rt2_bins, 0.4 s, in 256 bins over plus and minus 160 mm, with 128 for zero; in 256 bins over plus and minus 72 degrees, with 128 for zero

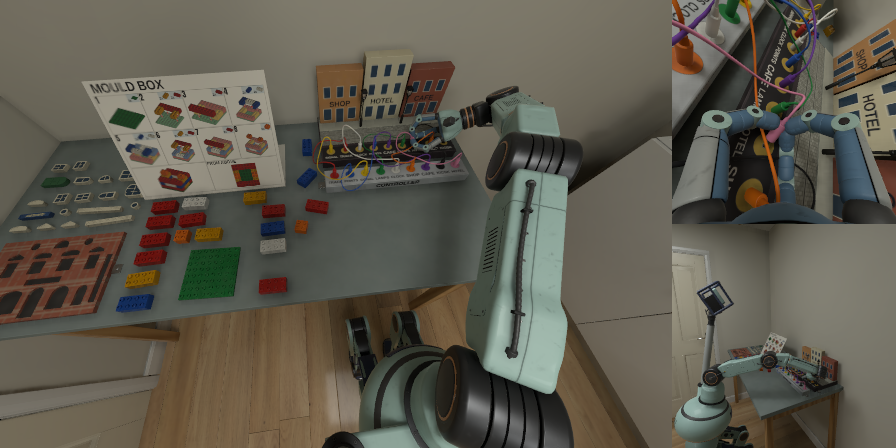R 627 -113 55, 18 85 -50, 97 -7 24, 6, tips 0 -14 132, 6 6 130, -6 7 130. Base. Camera 51 202 552, 49 -6 -87, -12 -99 0

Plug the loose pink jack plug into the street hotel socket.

0 128 127 127 128 128 128 255 128 128 128 128 128 128 128 128 128 128 128 128
